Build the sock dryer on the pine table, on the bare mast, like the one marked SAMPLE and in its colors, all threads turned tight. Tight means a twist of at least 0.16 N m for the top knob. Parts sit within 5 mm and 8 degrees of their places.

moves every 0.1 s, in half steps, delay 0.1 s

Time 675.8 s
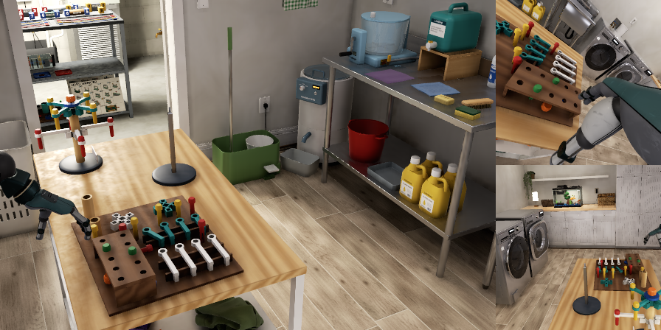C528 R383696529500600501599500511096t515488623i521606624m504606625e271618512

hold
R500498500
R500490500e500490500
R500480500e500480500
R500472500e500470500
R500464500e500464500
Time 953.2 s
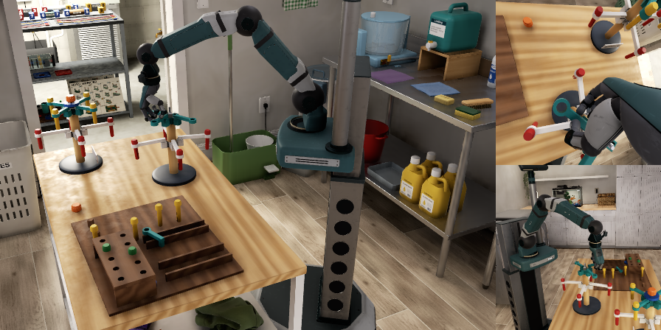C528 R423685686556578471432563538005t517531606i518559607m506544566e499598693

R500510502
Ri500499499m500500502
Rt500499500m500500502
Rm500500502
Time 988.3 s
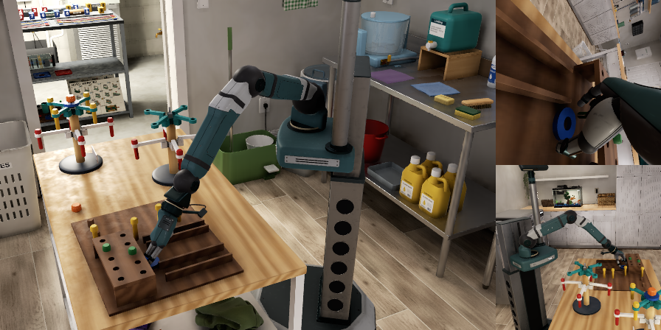C528 R430739561456589509481500402047t515504624i515590625m506543574e500632634

R494512501
hold
hold
Rt500506500i500494500
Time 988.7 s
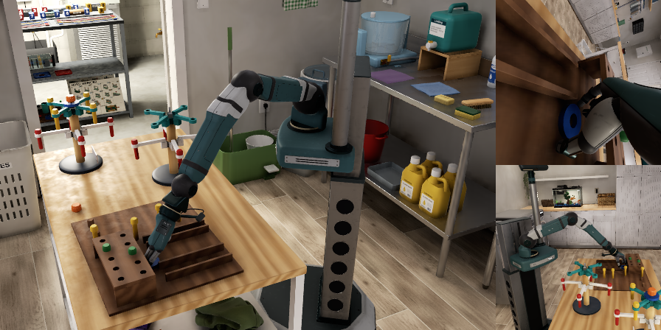C528 R429741561456589509480500402047t515504624i515590625m506543574e499633634

hold
Rt500505500i500495500
Rt500505500i500495500
Rt500505500i500495500
Ri500495500
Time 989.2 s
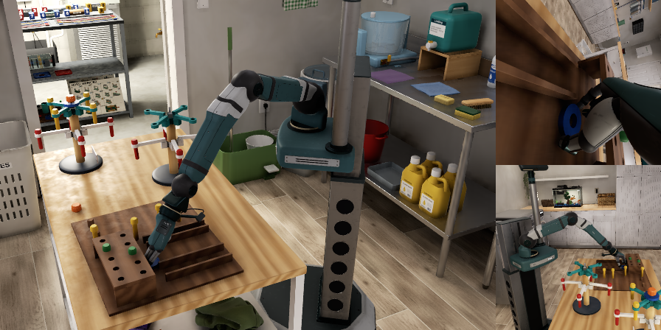C528 R429741561456589509480500402036t515511624i515582625m506543574e499633634

Rt500502500i500497500
Rt500506500i500494500m500500497
Rt500507500i500493500
Rt501509499i501491499m500500497
Rm500500497
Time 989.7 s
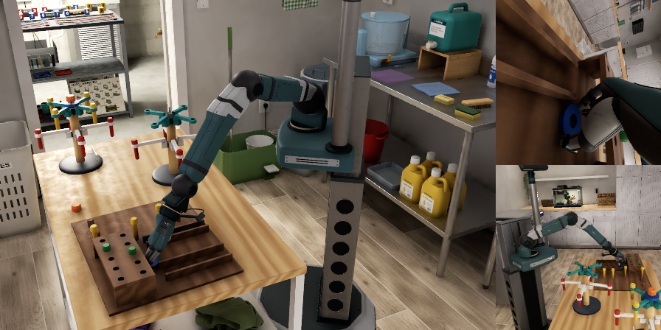C528 R429741561456589509480500402035t515512624i515580626m506543571e499633634

Rm500500497
Rm500500497
hold
R503496504m500500497
R505494505
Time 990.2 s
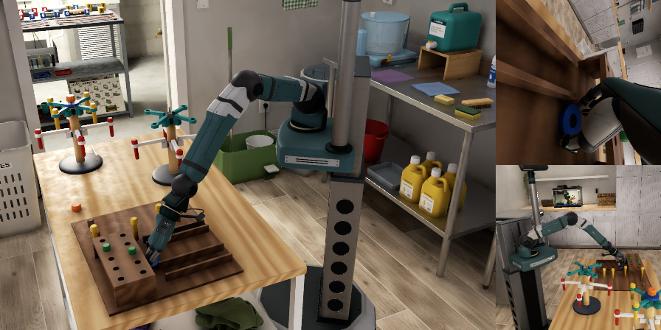C528 R429741561456589509480500402035t515512624i516580625m507543567e499633634

R508496511m500500497
R510498512
R508490509
R505480505m500501498
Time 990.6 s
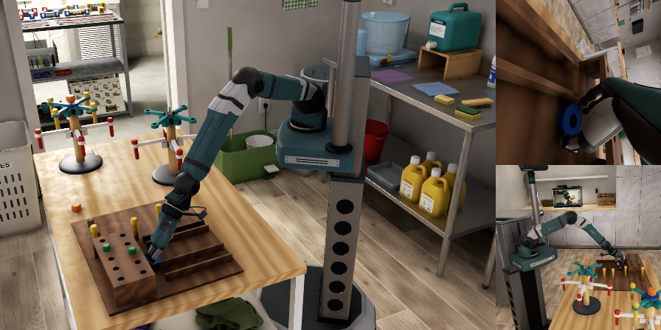C528 R431739563456589509480500402035t515512624i516580625m507543564e500630635

R501460504
R500440510500502500500
R499428541500504500500
R499430575500508500500
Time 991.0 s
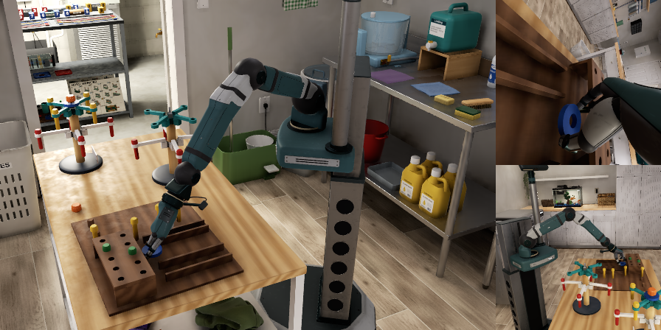C528 R431729566456589509479500402035t515512624i516580625m507544563e502621639

R498434602500512500500
R496440614500516500500
R495442621502516498500
R495442621502516498500
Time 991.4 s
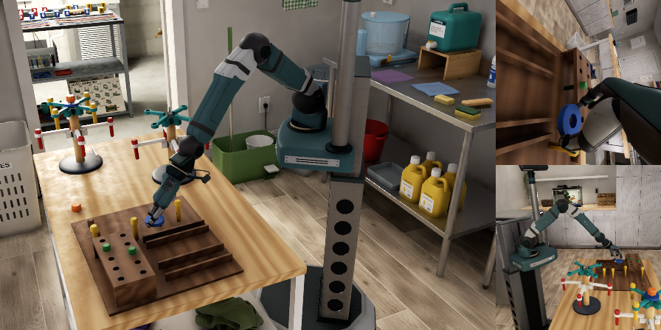C528 R431715589457589513469499405035t515512624i516580625m507544563e506605652

R495440623502518500500
R493442623500518500500
R493442623502520500500
R493442623502520498500
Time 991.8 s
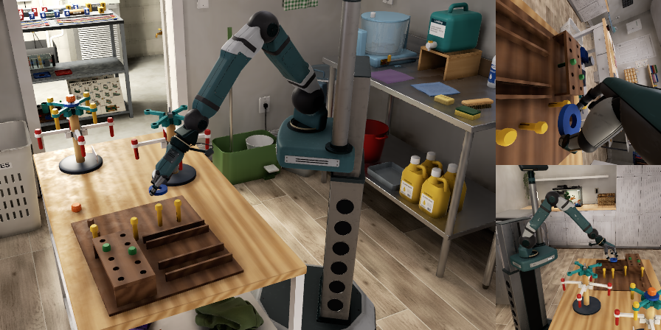C528 R431703613459589519458499409035t515512624i516580625m507544563e514593666

R493440625502522500500
R493440625500522500500
R493442625502524500500
R493442625502524500500
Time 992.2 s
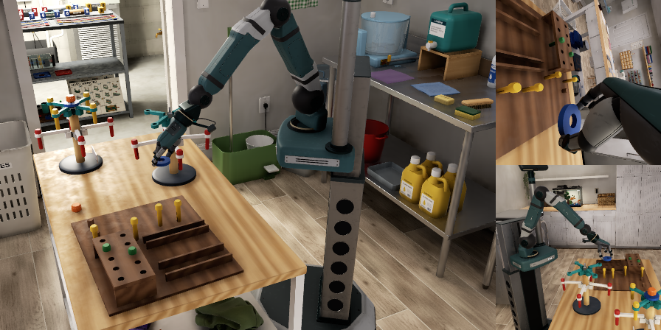C528 R430691638462589525444499417035t515512624i516580625m507544563e524585679

R493442625502526500500
R493440625502526500500
R492440627502526500500
R492442627502528500500
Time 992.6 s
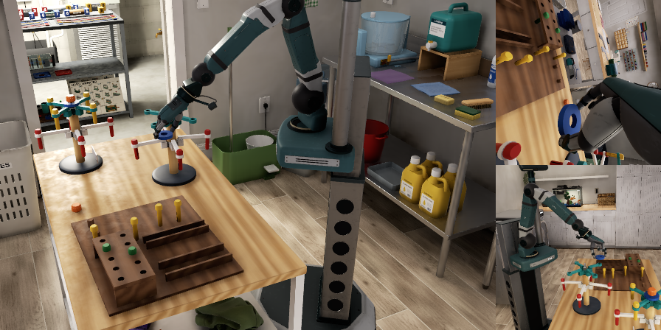C528 R430679662467589531430500428035t515512624i516580625m507544563e535581688

R493446625502528500500
R495450623502528500500
R495458623502528500500
R494472617502526500500
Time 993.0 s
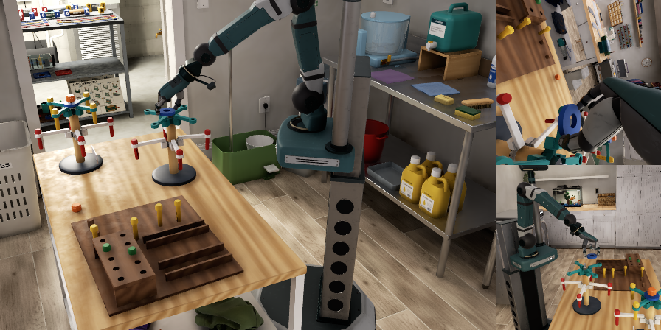C528 R430669686474589537418500443035t515512624i516580625m507544563e543579692

R494500592502520500500
R497522562502514500500
R498522533
R498508514
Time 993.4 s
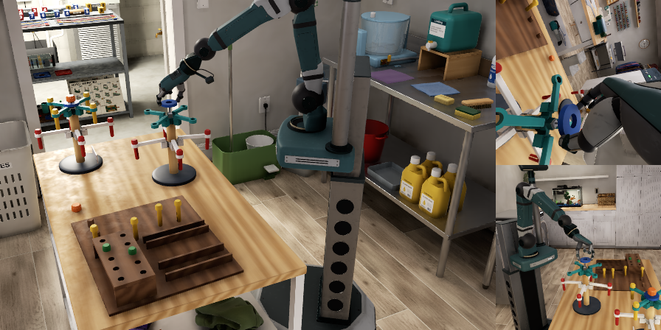C528 R429671699478589539412500452035t515512624i516580625m507544563e542580693

hold
R501500504
R500502502
R500510502
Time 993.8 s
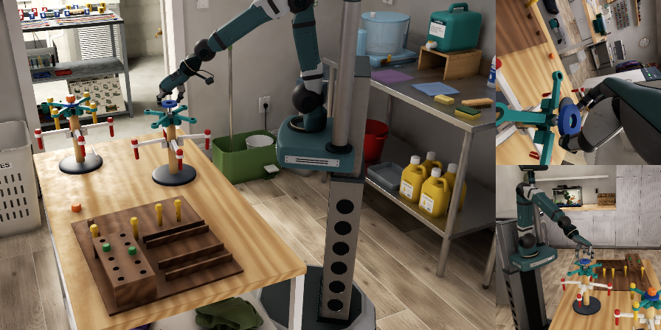C528 R429671700478589540412500452035t515512624i516580625m507544563e541580693

R498520502
R498526502
R500528502
R502526500
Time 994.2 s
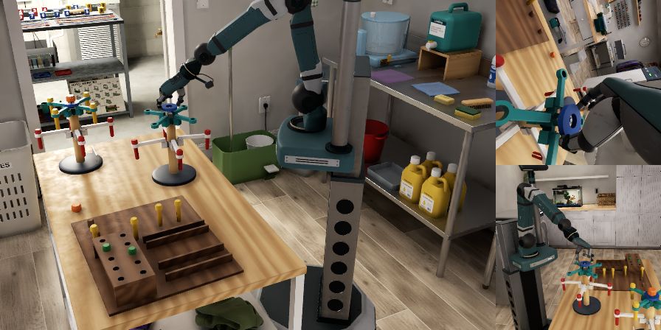C528 R429676701479589540412500452035t515512624i516580625m507544563e539580693

R500522500
R500514500
hold
hold
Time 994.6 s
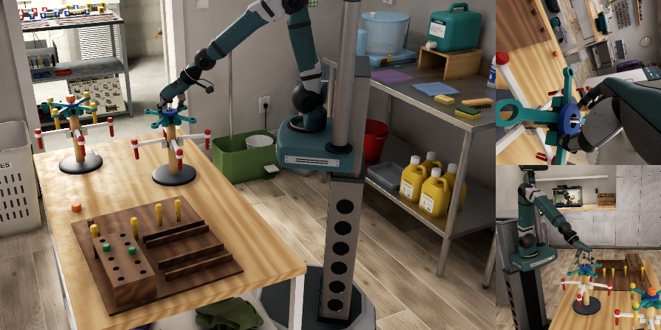C528 R429679701478589540412500452035t515512624i516580625m507544563e537580693

hold
Rt502508500i500493500
Rt501504500i500496500
Rt500499500i501500500
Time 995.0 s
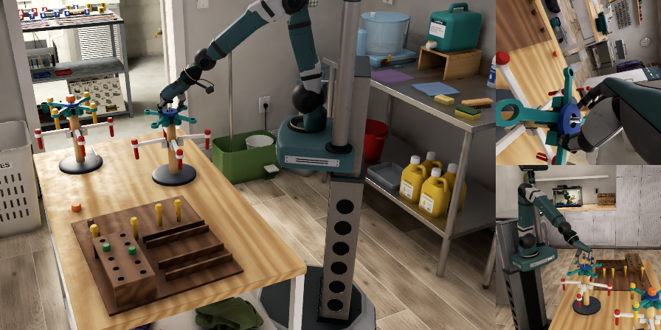C528 R429679701478589540412500452035t516512624i515581625m507544563e537580693

Rt499497500i500502500
Rt499496500i500504500
Rt500492500i500508500m500499503
Rt500494500i500507500m500499507
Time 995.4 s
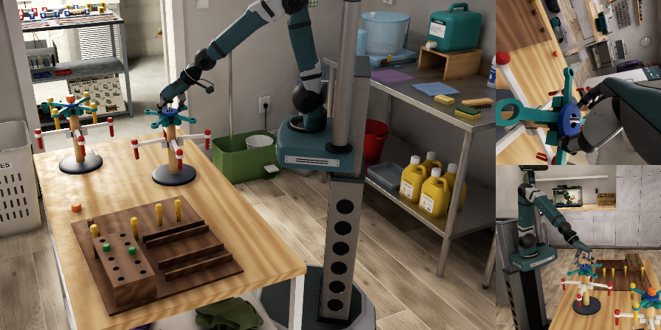C528 R429679701478589540412500452043t515507624i516586625m507544563e537580693

Rt500497500m500499509
hold
Rm500500504
Rm500501503
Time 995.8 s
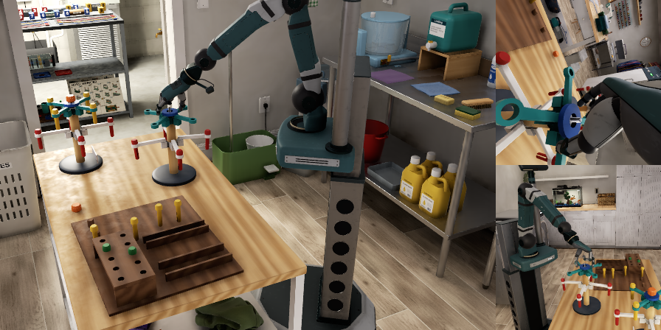C528 R429679701478589540412500452047t515504624i516590625m507543572e537580693

hold
Ri499500500
hold
R500484500
R500458500t500502500i500499500
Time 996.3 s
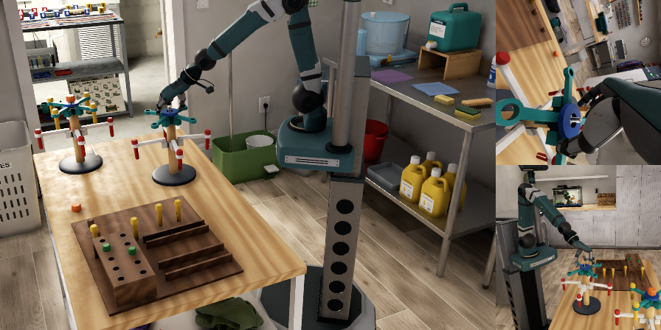C528 R429679701479589540412500452048t515504624i515590625m507544574e537580693

R500432500t500512500i500488500
R498416500t500512500
R481438483500496502500t500502500i500499500
R452484458503488504500t500506500i501496500m500500498
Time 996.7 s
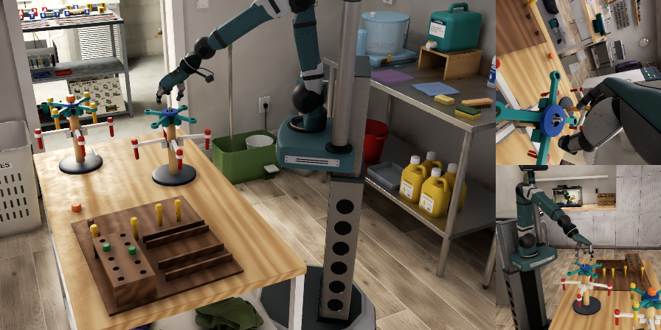C528 R429664700478589540412500452033t515514624i515579625m507544574e544579693

R428528439505482503500t500499500i500497500m500499500
R421556433507480505500t500504500i500492500m500499499
R425570430505480507500t500499500i500499500m500500501
R427578430505480507500t500505500i500496500m499500500
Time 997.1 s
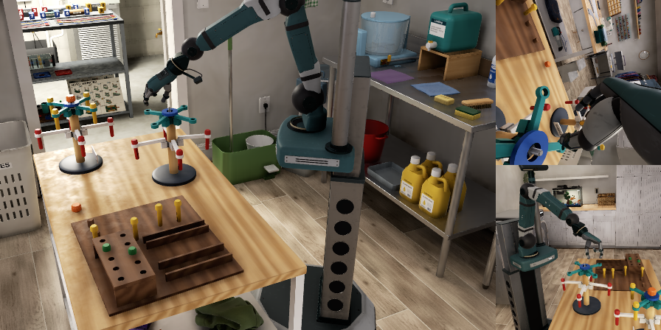C528 R414671689471587540419500441029t515515624i515575626m507543573e527583691

R422582428505482505500t500501500i500502500m500500501
R422582426505482507500
R422582426505482507500
R424582426505484507500
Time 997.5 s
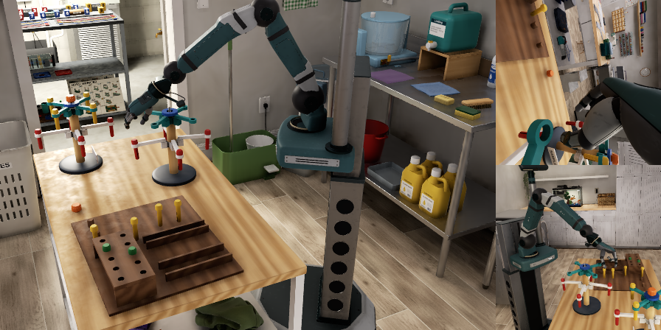C528 R398687674462584539427499431028t515517624i515577626m506543574e506593686

R422584426505484507500
R422584426505484507500
R422582428506486509500
R424580426504486510500
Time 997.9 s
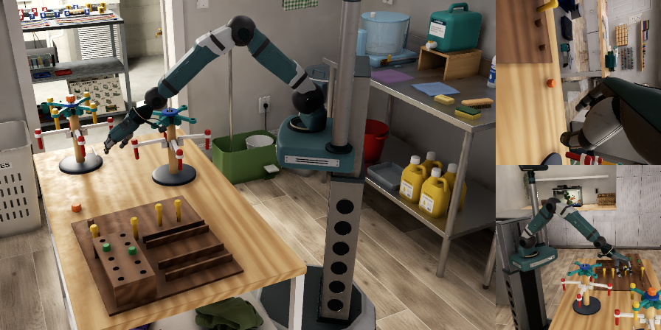C528 R381704660455581538436500423029t515517624i515577626m507543574e489610678

R424582428503486508500
R427580430505488507500
R432580435505488507500
R436578438503490508500
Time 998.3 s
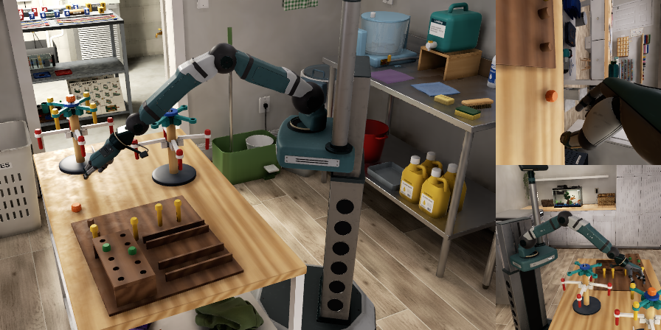C528 R365720646448578536443500418029t515517624i515577626m507543574e476633671

R446570448503492508500
R461558464501494506500
R480538477501496504500
R492518489
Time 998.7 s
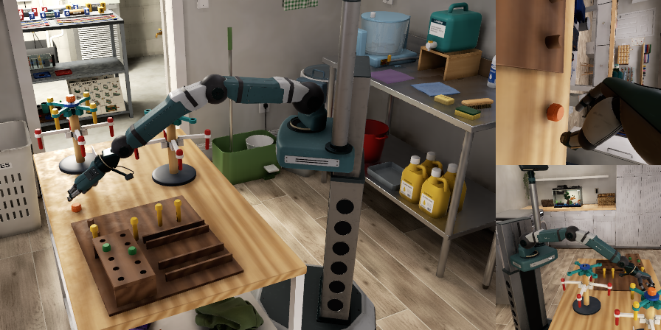C528 R355734637444575535447500415029t515517624i515577626m507543574e472653668

hold
hold
R502502500
R502514500
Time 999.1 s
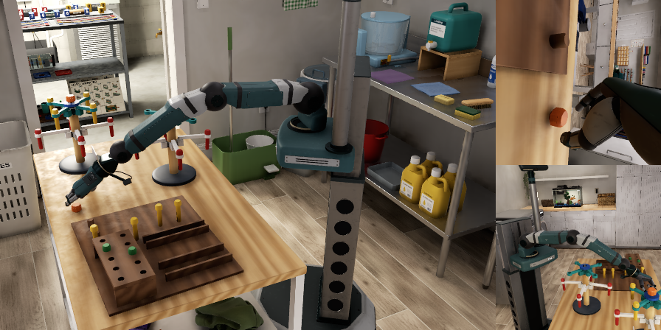C528 R354735636443575534448500415029t515517624i515577626m507543574e472654668

R502528500
R502534500
R500530500
R500516500
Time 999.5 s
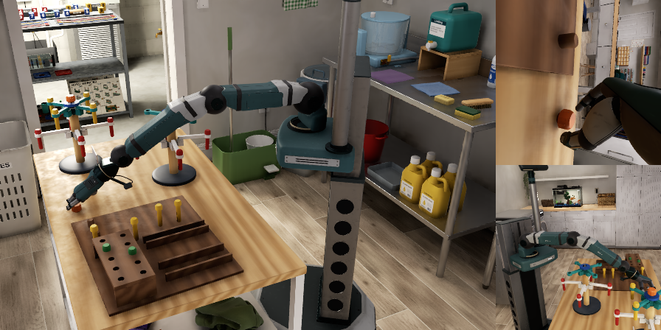C528 R354741636443575534448500415029t515517624i515577626m507543574e471659667

hold
hold
Rt500505500i500495500
hold
Rt500505500i500494500
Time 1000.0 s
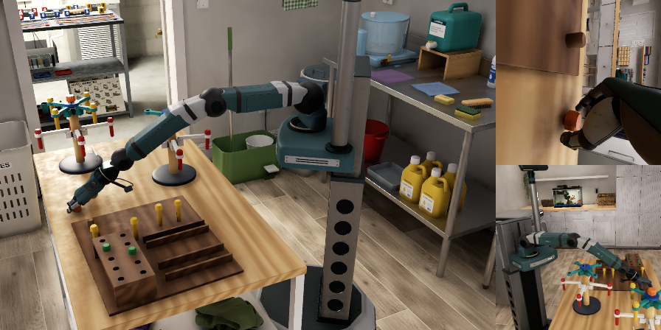C528 R354742636443575534448499415025t515519624i515575626m507543574e471659667

Rt500504500i500494500
Rt500504500i500494500
Rt500504500i500494500
Rt500501499i500497499
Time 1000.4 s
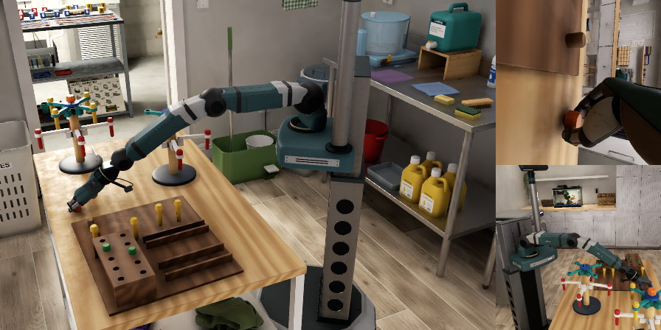C528 R354742636443575534448499415018t515523625i515569626m507543574e471659667

Rt500505499i501494498m500500498
Rt500508498i501492497m500500497
Ri501493498m500500497
Rm500500497
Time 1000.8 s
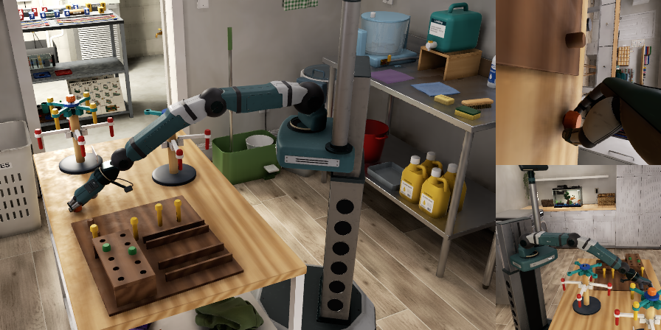C528 R354742636443575534448499415017t515523624i515567625m507543572e471659667

Ri501493499m500500497
Rm500500497
R500496502m500500497
R500474502
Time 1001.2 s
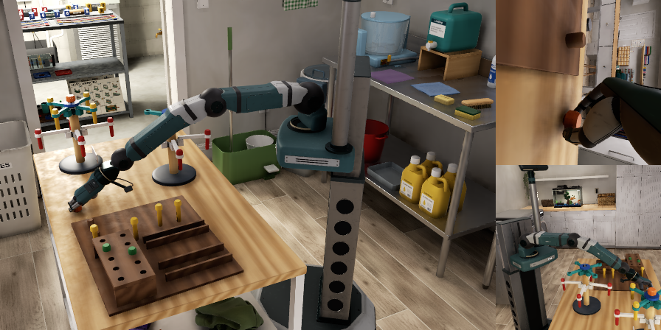C528 R354742636443575534448500415016t515524624i515567625m507543568e471659667

R500446500m500500497
R502410502
R509388507m500500497
R529384525500502500500
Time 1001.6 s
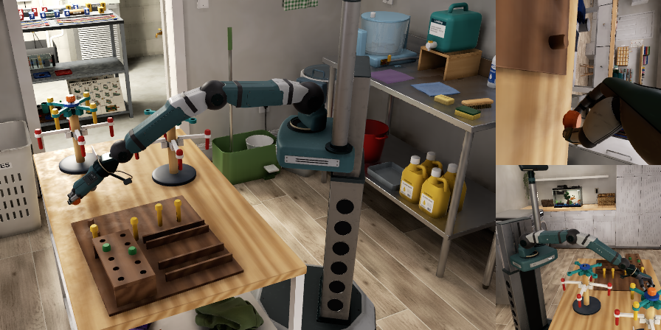C528 R355728636443575534448499415016t515524624i515567625m507543565e473645668

R551396546500504500500
R570410561500506500500t501507499m500501499
R579422569500508498500
R584432575500508498500
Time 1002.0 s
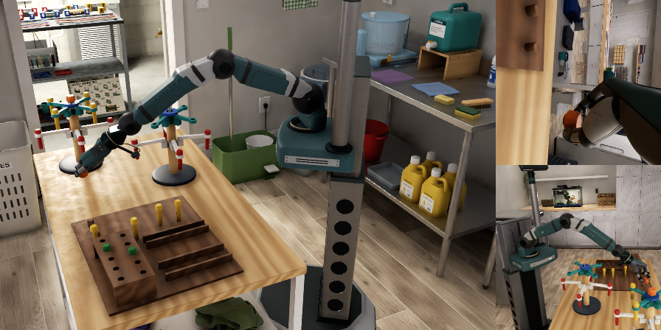C528 R366708645443574536445499416017t515524624i515567625m507544563e484618674

R587438578500508498500
R587442580500510498500
R587444582500510498500
R587444580500510500500
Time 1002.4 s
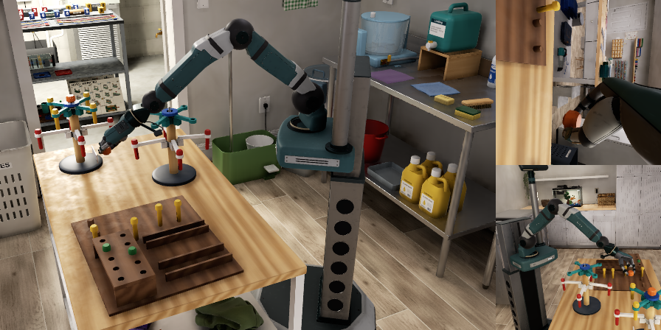C528 R384694661446575539440498420017t516524624i515567625m507544563e499599681

R587444580500512500500
R587444582500512498500
R587444582500514498500
R585446581500514498500
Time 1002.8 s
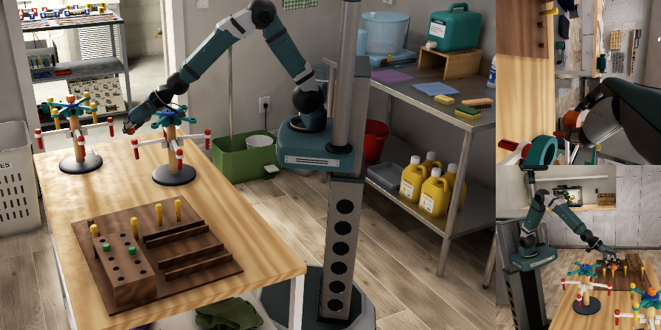C528 R403683677449575543434498425017t516524624i515567625m507544563e518586688

R585448579500514498500
R582452577502514498500
R578458574500514500500
R564474562500514500500
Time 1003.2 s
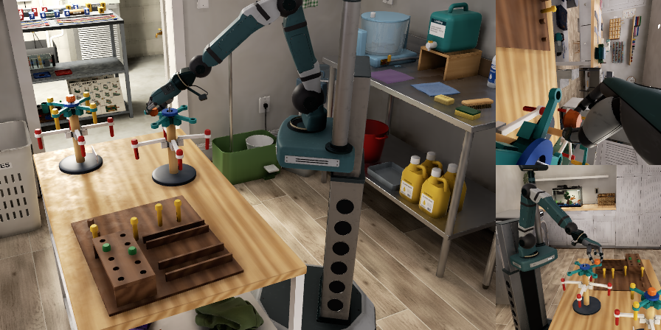C528 R421672692453575547427498431017t516524624i515567625m507544563e539580692

R545488547500510498500
R521498529502506498500
R506500513
hold
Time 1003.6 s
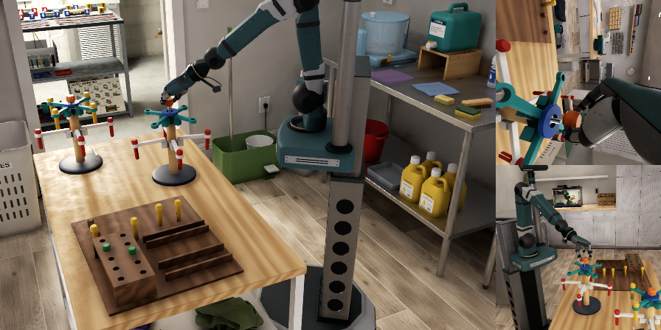C528 R429670699456575550423498436017t516524624i515567625m507544563e546579693

hold
R499508504
R499516506502500502500
R499520504
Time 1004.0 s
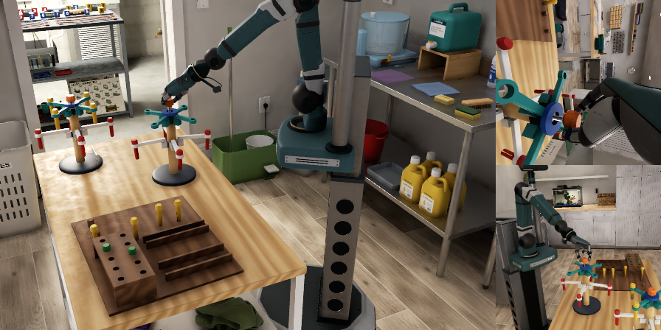C528 R429671700456574551423498436017t516524624i515567625m507544563e545579693

R500520500
R500512500
hold
hold
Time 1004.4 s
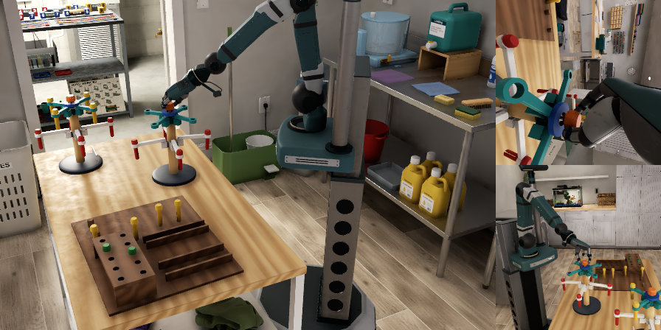C528 R429674700456574551423498436017t516524624i515568626m507544563e543579693

Rt499503499i500496499
Rt500499500i500499500
Rt500498500i500502500
Rt500496500i500504500
Rt500492500i500509500m500499503
Rt500494500i500508500m500500506
Ri500505500m500499507
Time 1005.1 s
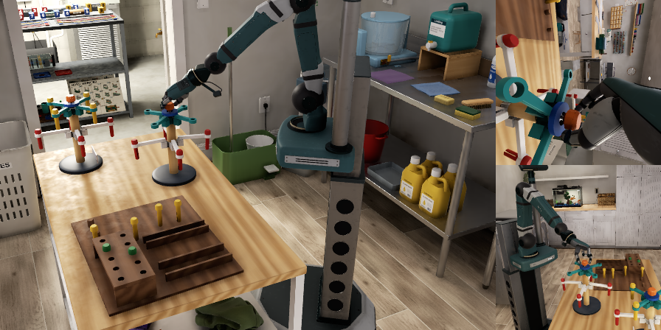C528 R429674700456574551423498436028t516517624i515576626m507544566e543579693

Ri500501500m500500506
Rm499500505
hold
Rm500500502
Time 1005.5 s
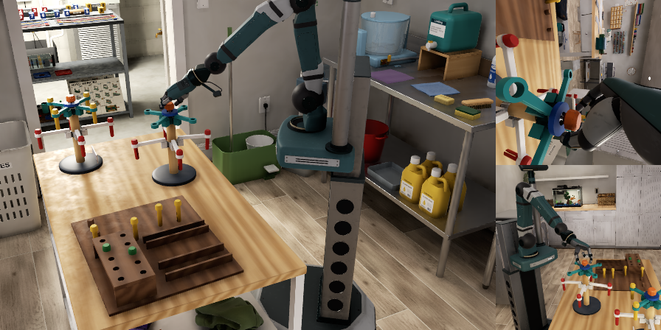C528 R429674700456574551423498436029t516516624i515577626m506544573e543579693

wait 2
Ri500501500m500500501
Rt499493501i501508501m499501512
Rt499483501i503519501m498511532
Rt500477500i505521500m498539546
Rt501481499i505518498m499559536
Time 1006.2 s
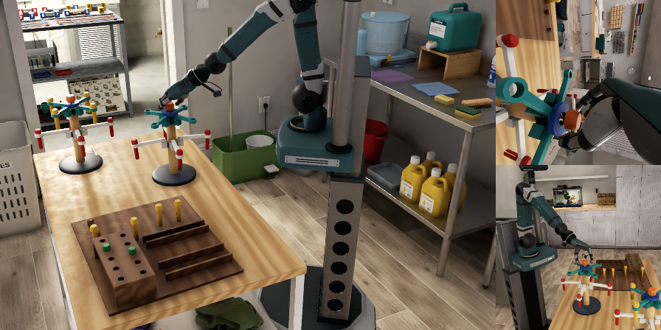C528 R429674700456574551423498436051t515504625i517592627m505548599e543579693

Rt500488497i503510497m499550516
Rt500495498m500530503
Rm500510499
Rt500499500m500503500
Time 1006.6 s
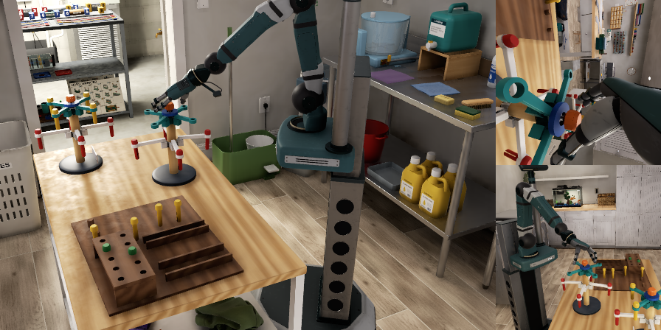C528 R429674700456574551423498436096t515489623i521602625m504605625e543579693

R500486500
R500464500
R500452500511490492500t500517502i500491500m500488500
R498458498529474481500
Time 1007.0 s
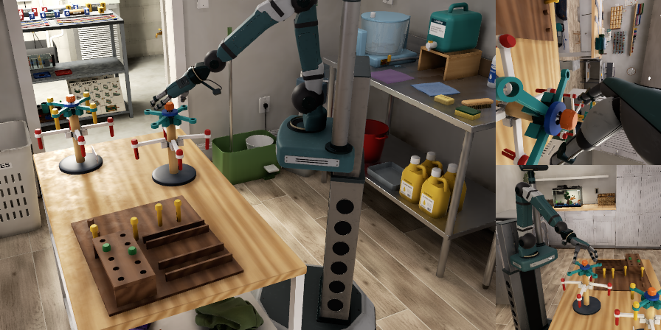C528 R429669700456574551424499435096t515488623i521601626m504606626e546579693

R494470499542462472500t500513500i500491499m500489499
R494480501545454470500t500508499i500492499m500488500
R496484503545452470500t500510500i500489500m500488500
R496486503543448468500t500513500i500488500m500488500
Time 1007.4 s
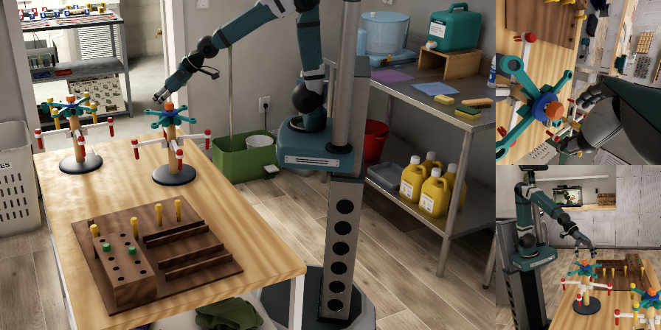C528 R428663700454566559448534422066t515507624i521588625m504589625e545579693

R496486503539448469500i500489500m500488500
R496484503537446469500t500502500i500499500m500499500
R497484505535442467500t500501500i500496500m500497500
R495484507531442468500i500498500m500499500
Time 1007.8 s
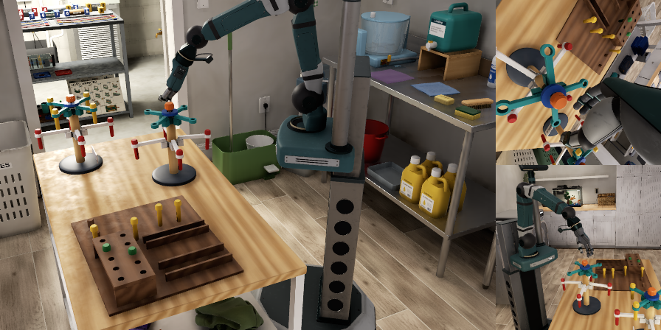C528 R427660701445561557490563423047t515517625i521578625m504579625e539580693

R495484507527440469500t500505499i500495499m500496499
R495482509525438467500t500501500i500499500m500499500
R495484509521438468500t500505500i500497500m500498500
R493488509517440469500t500501500i500499500m500500501
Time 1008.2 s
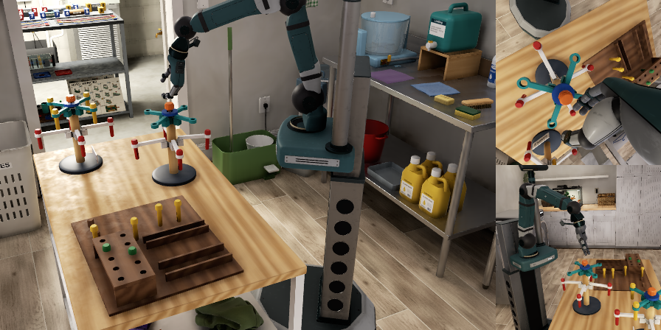C528 R426656701437565543537574443041t515519624i521574625m504576625e532581693

R493496509511442470500t500499500i500501500m500499500
R493504509509442470500t500498500m500499500
R493520509504452475500
R495536505501468484500
